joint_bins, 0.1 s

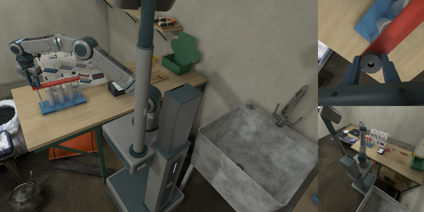R joints -32 54 14 52 -11 75 -91, 594 413 196, 0 0 -100, -72 -69 0, 34. Torso joints 552. Base. Camera -500 478 866, 54 -54 -65, -63 -77 11

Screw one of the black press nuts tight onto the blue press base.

125 127 120 128 135 127 170 66 128 128 128 128
